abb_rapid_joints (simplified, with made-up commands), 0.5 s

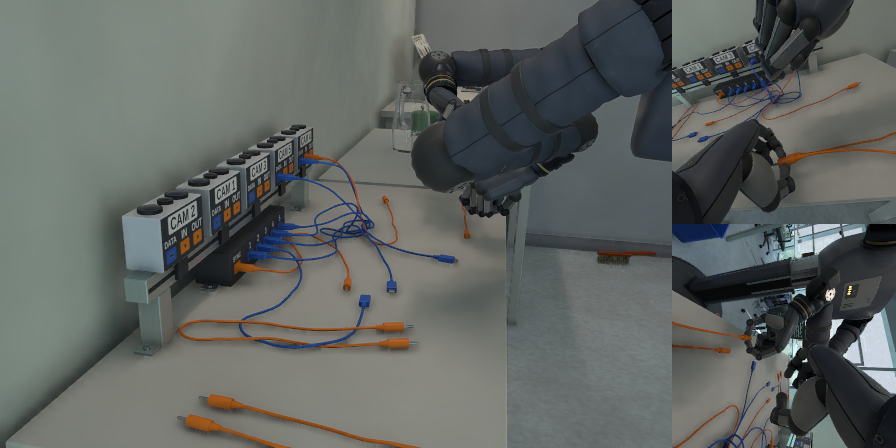R joints 65 42 -72 82 131 -87 -143, 478 -113 147, 10 68 -72, -96 27 12, 12, tips 17 28 106, 18 66 108, 7 44 74, -10 40 66, -22 39 60. L joints 54 -5 -99 103 14 -114 142, 385 -117 44, 24 -25 -94, -81 -59 -5, 1, tips 18 -35 106, 19 -56 108, 7 -44 63, -10 -41 57, -21 -41 52. Torso joints 725. Base. Camera -19 980 397, 52 -79 -31, -83 -55 1
T_ROB_R: MoveAbsJ [64.8,42.5,-71.8,82.2,131.4,-87.5,-142.5], v10, fine, tool0;
T_ROB_R: g_MoveTo 12.3;
T_ROB_R: Set_thumb [17.3,27.6,106.1];
T_ROB_R: Set_index [17.6,66.2,107.8];
T_ROB_R: Set_middle [6.7,43.7,73.9];
T_ROB_R: Set_ring [-10.3,39.9,65.8];
T_ROB_R: Set_little [-21.6,39.2,59.7];
T_ROB_L: MoveAbsJ [54.4,-4.6,-99.0,103.0,14.4,-114.2,142.0], v10, fine, tool0;
T_ROB_L: g_MoveTo 0.8;
T_ROB_L: Set_thumb [17.9,-34.5,105.9];
T_ROB_L: Set_index [18.5,-56.5,107.8];
T_ROB_L: Set_middle [6.7,-44.1,63.5];
T_ROB_L: Set_ring [-9.5,-40.9,57.2];
T_ROB_L: Set_little [-21.4,-40.8,52.0];
Set_torso [725.0];
Set_base [0.0,0.0,0.0];

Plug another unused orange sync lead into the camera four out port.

T_ROB_R: MoveAbsJ [63.6,38.6,-72.4,81.5,129.4,-84.4,-141.6], v80, fine, tool0;
T_ROB_R: g_MoveTo 12.2;
T_ROB_R: Set_thumb [17.3,27.4,106.1];
T_ROB_R: Set_index [17.6,66.0,108.4];
T_ROB_R: Set_middle [6.7,43.7,73.4];
T_ROB_R: Set_ring [-10.4,40.1,65.8];
T_ROB_R: Set_little [-21.1,39.3,59.1];
T_ROB_L: MoveAbsJ [66.9,18.7,-95.8,117.4,20.6,-85.0,115.7], v200, fine, tool0;
T_ROB_L: g_MoveTo 0.0;
T_ROB_L: Set_thumb [17.9,-37.5,103.9];
T_ROB_L: Set_index [18.5,-53.3,106.7];
T_ROB_L: Set_middle [6.7,-44.7,64.9];
T_ROB_L: Set_ring [-10.2,-42.2,57.8];
T_ROB_L: Set_little [-21.6,-41.1,52.9];
